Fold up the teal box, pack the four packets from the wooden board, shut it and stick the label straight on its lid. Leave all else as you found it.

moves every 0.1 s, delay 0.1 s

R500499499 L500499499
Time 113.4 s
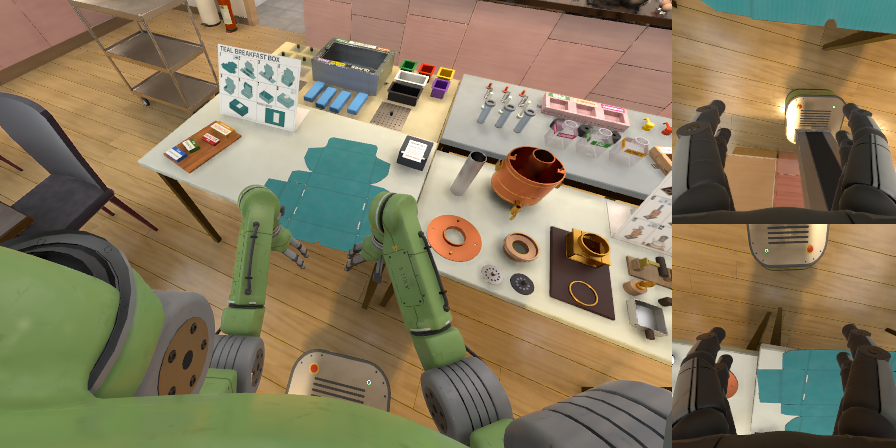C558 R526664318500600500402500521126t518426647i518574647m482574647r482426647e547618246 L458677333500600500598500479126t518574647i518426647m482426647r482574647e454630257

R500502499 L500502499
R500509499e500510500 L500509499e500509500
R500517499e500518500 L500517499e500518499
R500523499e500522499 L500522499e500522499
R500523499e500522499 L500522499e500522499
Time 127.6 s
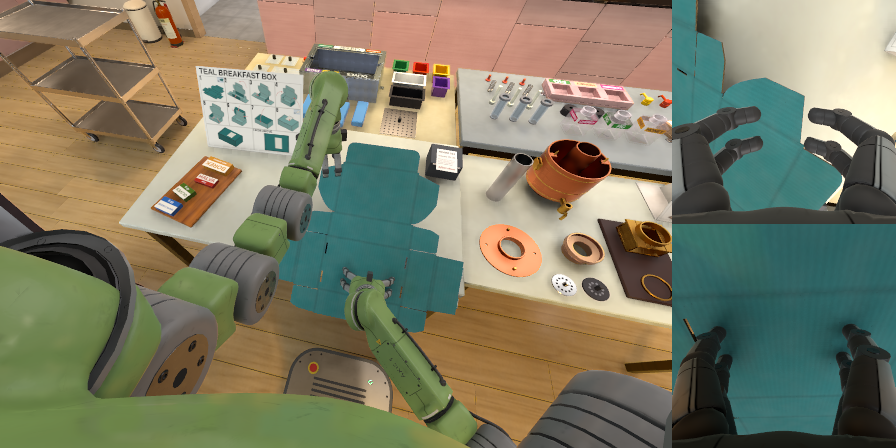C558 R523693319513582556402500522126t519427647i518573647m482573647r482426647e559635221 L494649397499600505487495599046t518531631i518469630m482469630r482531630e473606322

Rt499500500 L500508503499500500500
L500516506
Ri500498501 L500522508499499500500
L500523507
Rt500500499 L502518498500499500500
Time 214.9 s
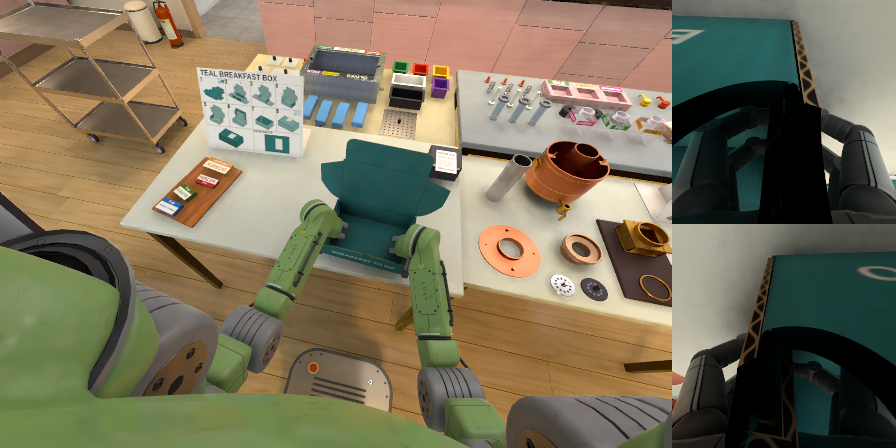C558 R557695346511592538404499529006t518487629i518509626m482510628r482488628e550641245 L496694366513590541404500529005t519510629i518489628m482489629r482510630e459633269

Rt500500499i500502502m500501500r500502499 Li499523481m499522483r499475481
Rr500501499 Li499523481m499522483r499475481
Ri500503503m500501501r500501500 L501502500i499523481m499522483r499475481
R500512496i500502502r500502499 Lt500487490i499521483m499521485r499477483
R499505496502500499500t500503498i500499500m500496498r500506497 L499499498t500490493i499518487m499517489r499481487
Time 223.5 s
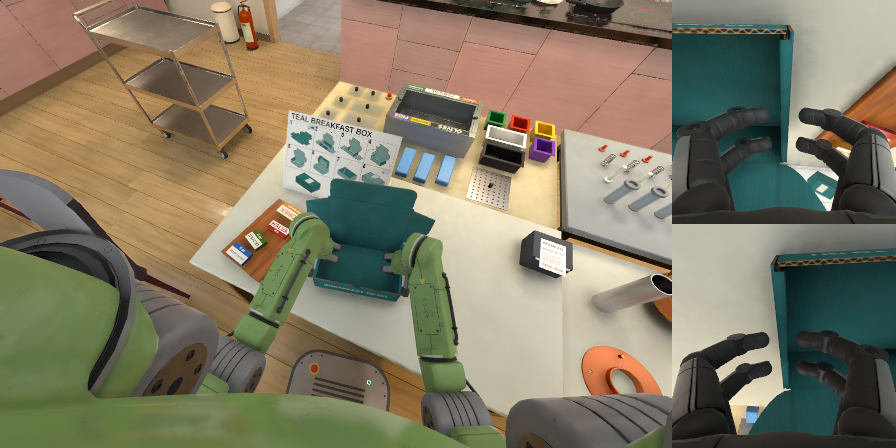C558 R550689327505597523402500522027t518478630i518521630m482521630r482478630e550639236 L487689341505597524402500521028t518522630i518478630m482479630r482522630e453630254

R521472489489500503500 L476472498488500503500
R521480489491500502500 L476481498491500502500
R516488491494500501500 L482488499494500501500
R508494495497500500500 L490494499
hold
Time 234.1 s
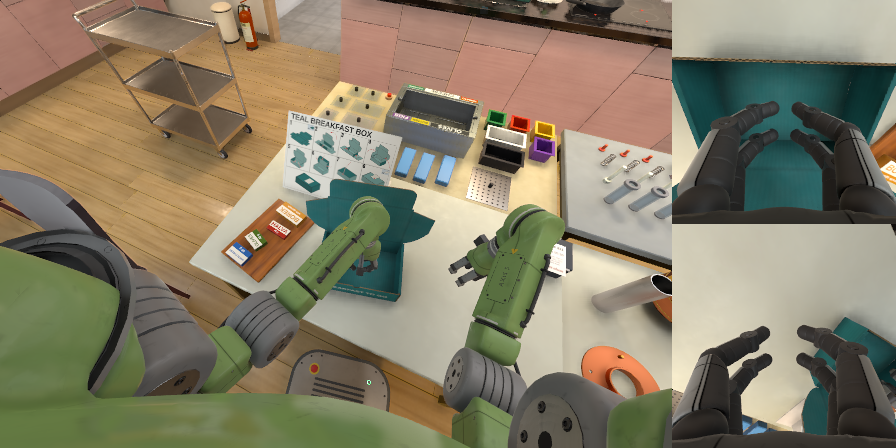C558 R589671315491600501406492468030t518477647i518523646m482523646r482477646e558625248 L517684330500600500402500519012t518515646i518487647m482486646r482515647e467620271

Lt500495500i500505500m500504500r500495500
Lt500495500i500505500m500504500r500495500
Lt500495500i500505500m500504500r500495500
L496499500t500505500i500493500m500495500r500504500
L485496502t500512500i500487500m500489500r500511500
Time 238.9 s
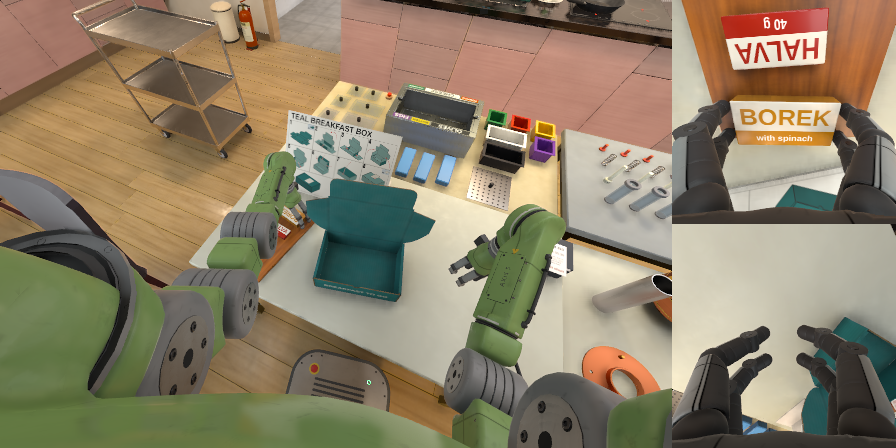C558 R589670315491600501406492468030t518477647i518523646m482523646r482477646e558624248 L457704389500600500422500563118t518567646i518433647m482433647r482567647e455617315

Lt500498500i500505500m500505500r500495500
Lt500498500i500505500m500505500r500495500
Lt500497500i500505500m500501500r500499500
Lt500496500i500499500
Lt500498501i500504501m500506501r500494501
Lt500495502i500511502m500513502r500487502
Lt500491502i500518502m500519502r500483502
Lm500517502
Li500515501
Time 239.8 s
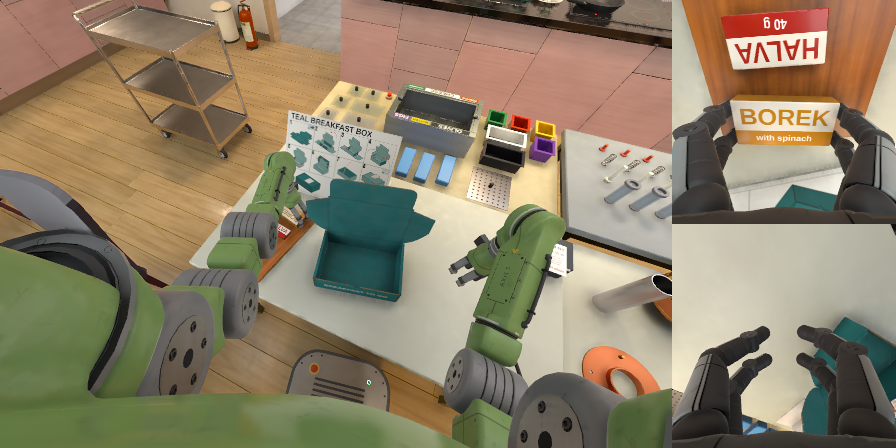C558 R589670315491600501406492468030t518477647i518523646m482523646r482477646e558624248 L457704389500600500422500563103t518560647i518442647m482442647r482560647e455617315

hold
L500497498i500513501m500514501
L500488498
L500477498500499500500
L499465495
L497459488499498500500
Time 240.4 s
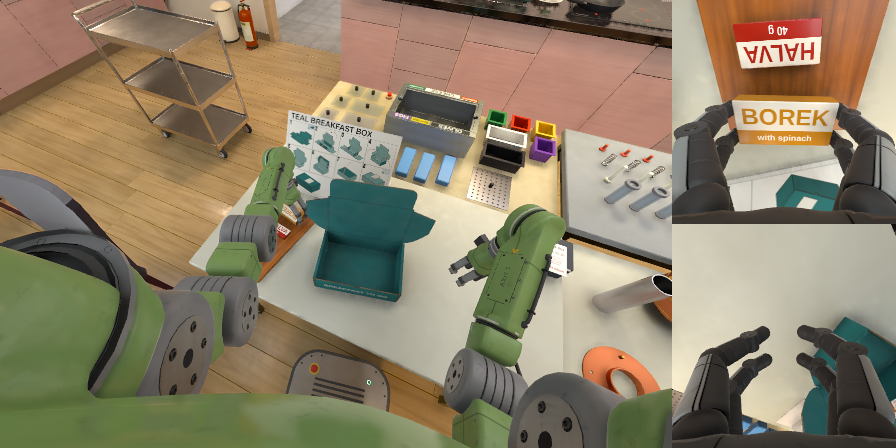C558 R589670315491600501406492468030t518477647i518523646m482523646r482477646e558624247 L457697388500600500421500562102t518560647i518442647m482442647r482560647e455617313

L494467473498494501500
L490481458496491501500
L489489451495490501500
L490491450495490501500
L494492450495489501500e499507463
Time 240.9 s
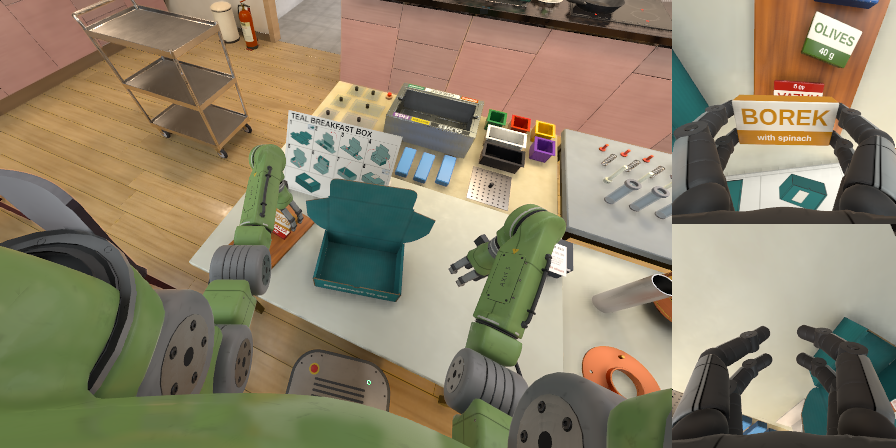C558 R589670315491600501406492468030t518477647i518523646m482523646r482477646e558624248 L453684370499600496414501551102t518560647i518442647m482442647r482560647e454619297

L501492451495489501500
L516494456497491501500
L530497463498492501500
L541498472500493500500
L547499480501495499500
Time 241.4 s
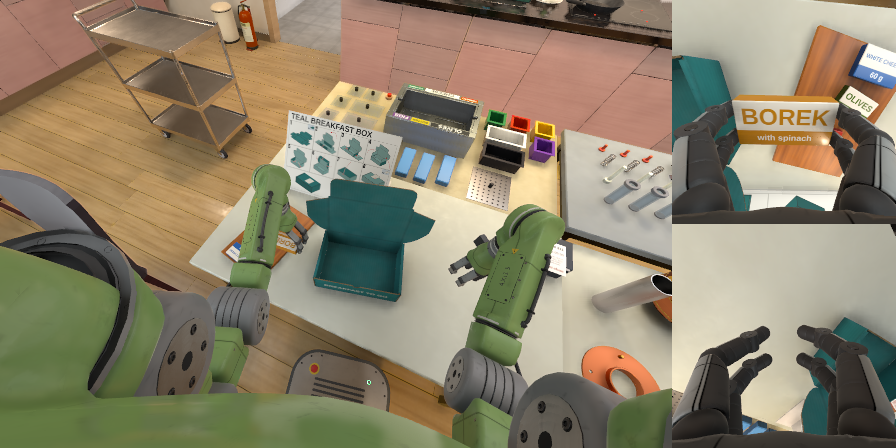C558 R589671316491600501406492468030t518477647i518523646m482523646r482477646e558624248 L464681346498600492406501534102t518560647i518442647m482442647r482560647e456621274

L549500483501496499500
L549501484501496499500
L550501484502496499500
L550500485502496499500
L549500484502496499500
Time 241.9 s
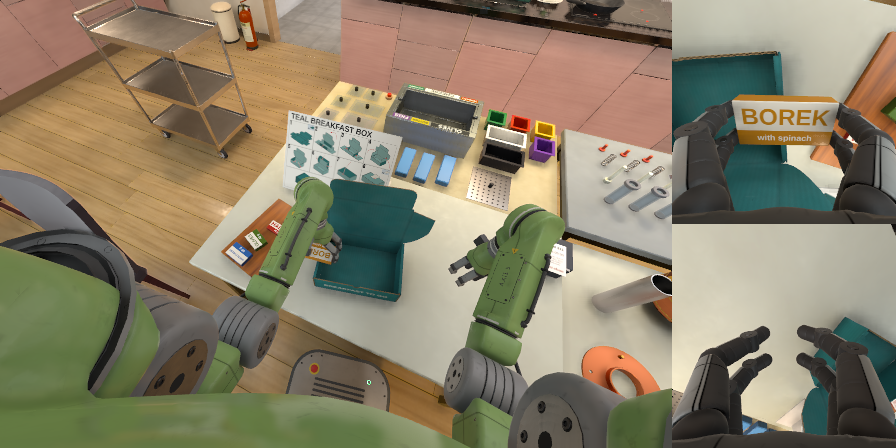C558 R589671315491600501406492468030t518477647i518523646m482523646r482477646e558624248 L491681337498600496404500527102t518560647i518442647m482442647r482560647e460620270

L549500484502496499500
L549500484502496499500
L546501485502497499500
L535505489502498498500
L521508493501498498500
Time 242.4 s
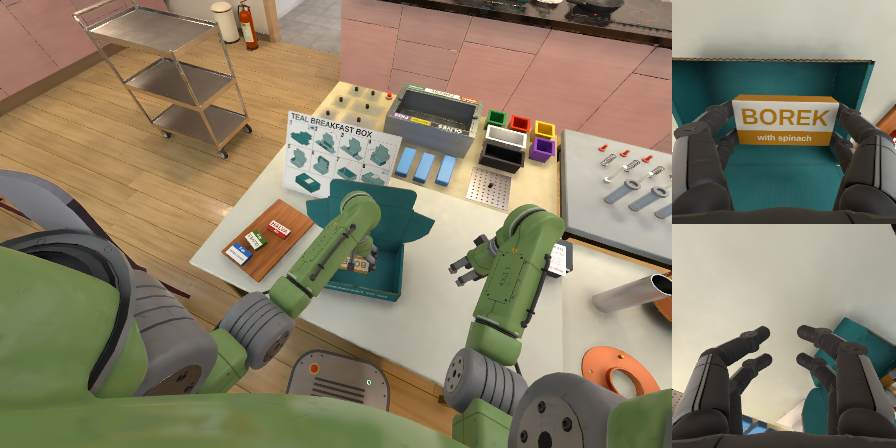C558 R589671315491600501406492468030t518477647i518523646m482523646r482477646e558624248 L514682331499600500402499521102t518560647i518442647m482442647r482560647e465619270

L509506496500499499500
hold
hold
hold
hold
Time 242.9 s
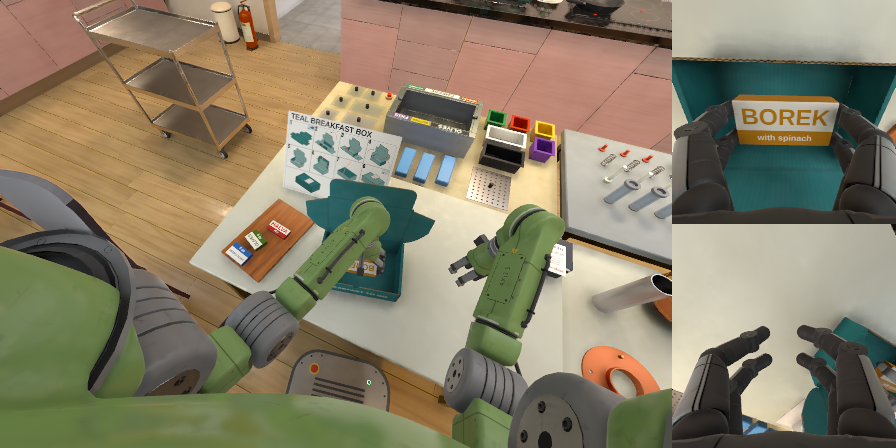C558 R589671315491600501406492468030t518477647i518523646m482523646r482477646e558624248 L518684329500600500402500519102t518560647i518442647m482442647r482560647e467620271

L499509500
L499520501
L500530501
L499535500
L499531499
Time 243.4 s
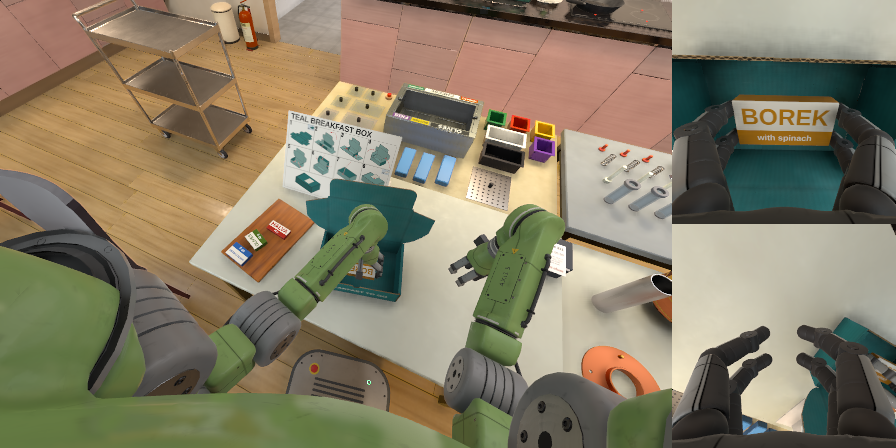C558 R589671315491600501406492468030t518477647i518523646m482523646r482477646e558624248 L517696330500600499402500520102t518560647i518442647m482442647r482560647e468624272

L499523499
L499517499
L499513499
L500507499
hold
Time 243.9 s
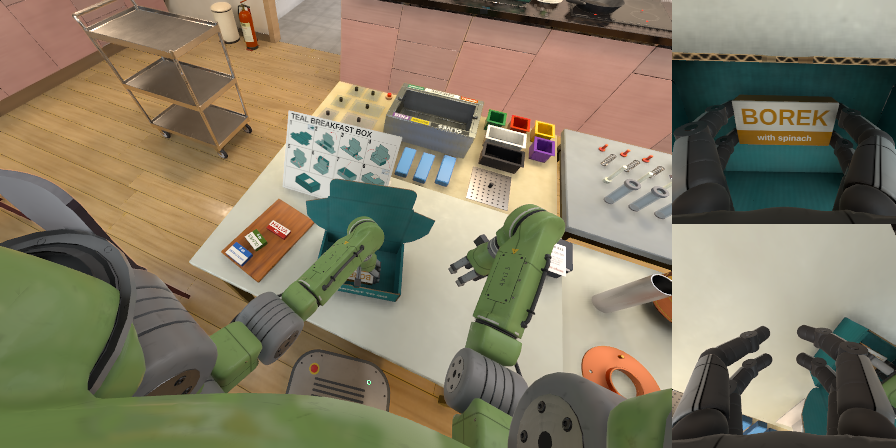C558 R589671315491600502406492468030t518477647i518523646m482523646r482477646e558624248 L517706330500600500402500520102t518560647i518442647m482442647r482560647e468627273

hold
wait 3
L499499499
R498499500
hold
R499499499
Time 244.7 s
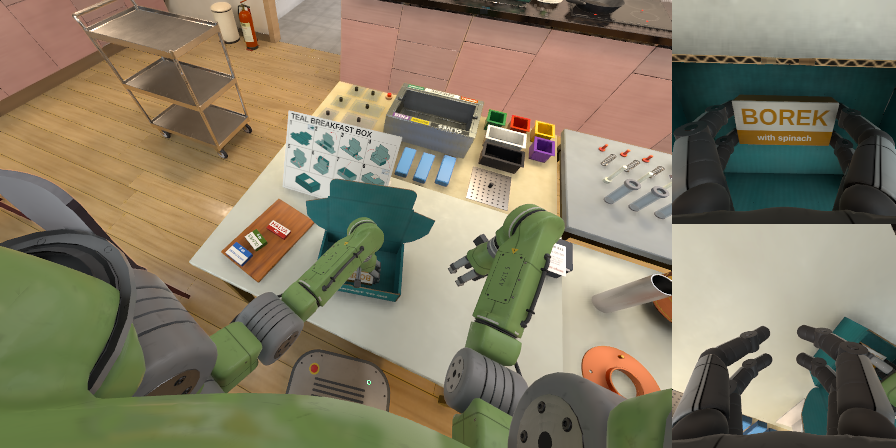C558 R588671316491600501406492468030t518477647i518523646m482523646r482477646e558624248 L517706330500600500402500520102t518560647i518442647m482442647r482560647e468627272

hold
Lt500494501i500510501m500510501r500488501
L499500499t500498500i500503500m500503500r500496500
Lt500501500i500499500m500499500r500501500
L499501500t500501500i500499500m500499500r500501500
Lt500502500i500499500m500499500r500502500
L500498499t500502500i500498500m500498500r500502500
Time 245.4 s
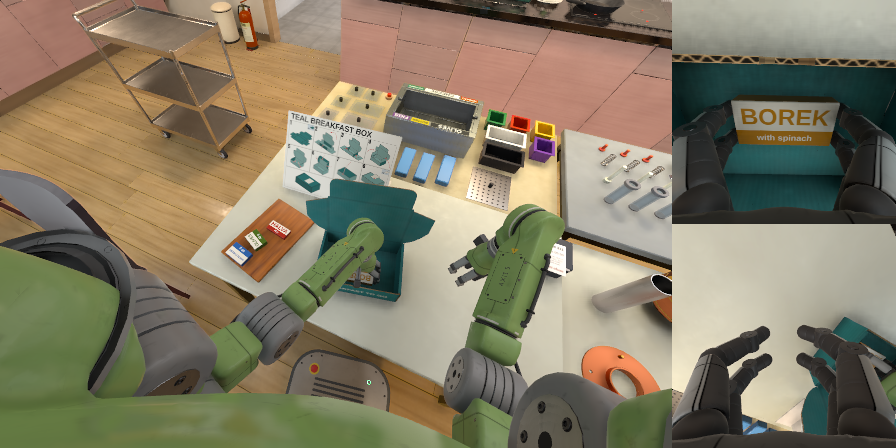C558 R588671316491600501406492468030t518477647i518523646m482523646r482477646e558624248 L517706330500600500402500520107t518562647i518440647m482440647r482562646e468627273

L500495499t500505500i500494500m500494500r500505500
L499489499t500506500i500492500m500492500r500507500
L499484499r500505500
L499482499r500502500
L500482499
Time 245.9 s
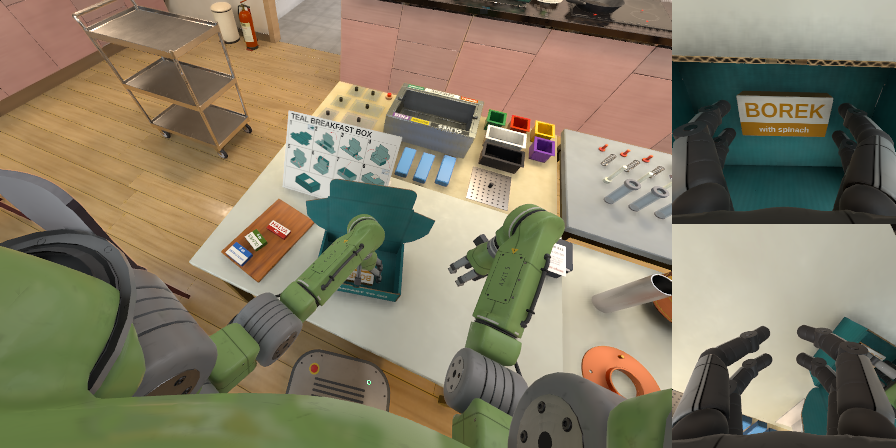C558 R588671316491600501406492468030t518477647i518523646m482523646r482477646e558624248 L517701330500600500402500520122t518569647i518431647m482431647r482570646e468626272

L499489499
L500496500
hold
hold
L499488499t500497500i500502500m500502500r500496500
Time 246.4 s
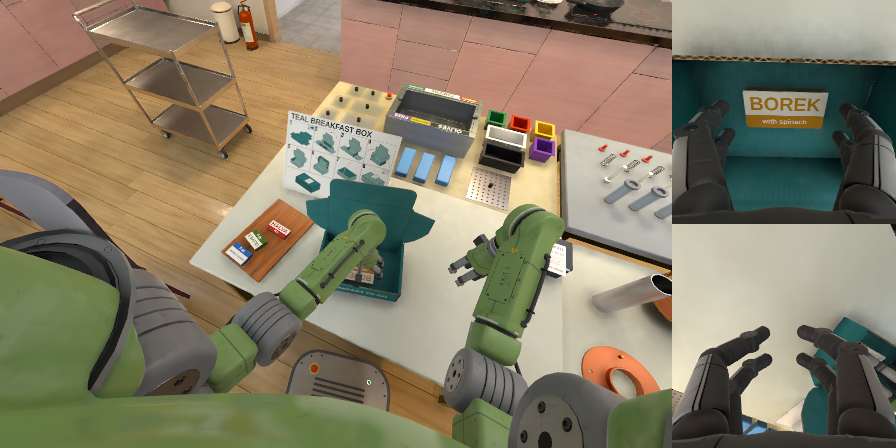C558 R588671316491600501406492468030t518477647i518523646m482523646r482477646e558624248 L518697330500600500402500520123t518570647i518431647m482431647r482570646e468624272

L498476499t500491500i500508500m500508500r500491500
L496465500500501500500t500488500i500511500m500512500r500488500e498492499
L491460502499502500500t500490500i500511500m500511500r500488500
L475472507498505500500t500494500i500511500m500511500r500489500
L458490513498507501500t500496500i500504500m500504500r500495500
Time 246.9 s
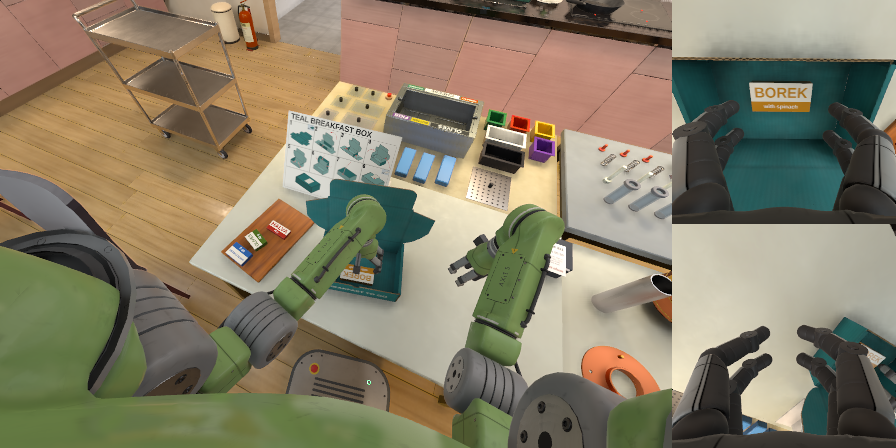C558 R588671316491600502406492468030t518477647i518523646m482523646r482477646e557624248 L512681332501600499403501524095t518556647i518445647m482445647r482554646e465620271

L450499515497509501500t500496500i500504500m500504500r500496500
L450500516497509500500t500502500r500497500
L450501515497509500500t500500501i500509500m500509500r500490500
L451501514498509501500t500498500i500502500m500502500r500499501
L452501515498509501500i500502500m500502500r500498500
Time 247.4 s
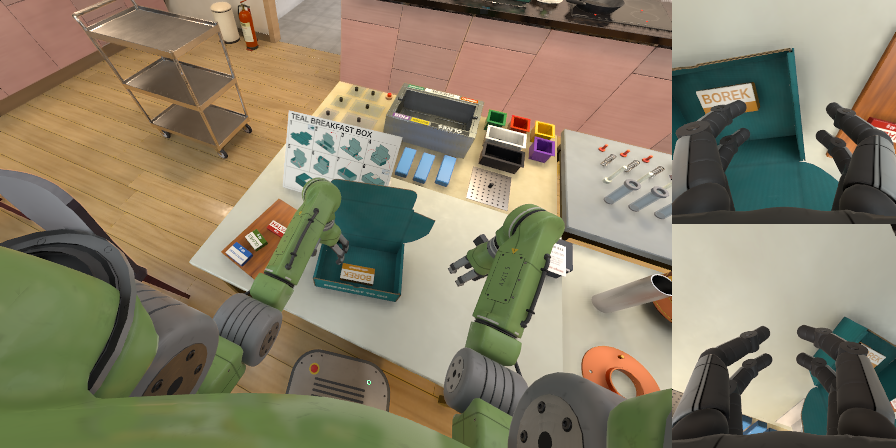C558 R588671316491600501406492468030t518477647i518523646m482523646r482477646e558624248 L488681339500600494408503538087t518555648i518451647m482452647r482547646e460621271

L451501515498509501500t500492499i500506500m500506500r500495500
L451501515499510501500t500498500i500499500m500498500r500502500
L451502515499511501500t500499500r500504500
L452503516500511500500
L452503517502512500500
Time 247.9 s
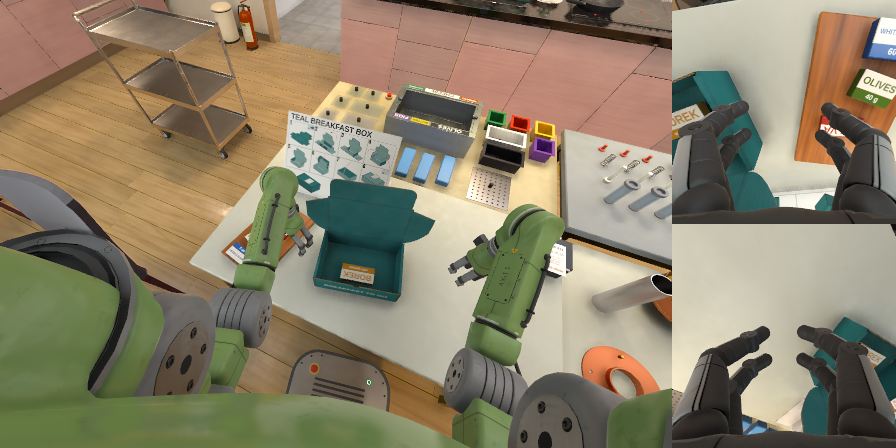C558 R588671316491600502406492468030t518477647i518523646m482523646r482477646e558624248 L459682349499600491418504556082t518549647i518451647m482451647r482549647e455622277

L452503517503513500500
L452504517504513499500
L453508517504512499500
L457511516505510500500
L468514512504506500500
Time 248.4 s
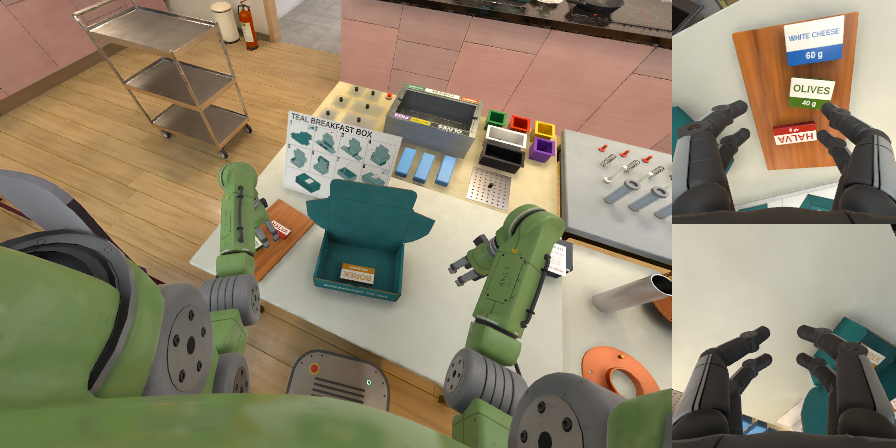C558 R588671315491600502406492468030t518477647i518523646m482523646r482477646e558624248 L434686358500600497433503574083t518549647i518451647m482450647r482550647e448625284

L479515507504503500500
L490510503
hold
hold
hold
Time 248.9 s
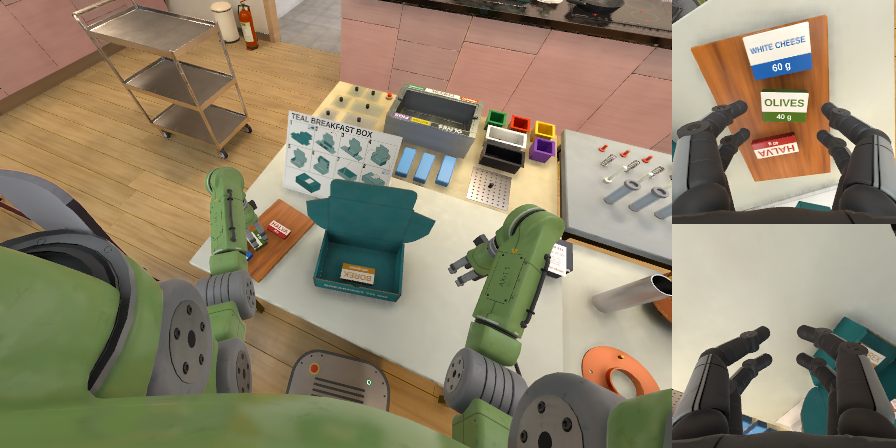C558 R588671315491600501406492468030t518477647i518523646m482523646r482477646e558624248 L428691361500600500435500576083t518549647i518451647m482450647r482550647e446627285

hold
hold
L501508500
L502517500
L502520500
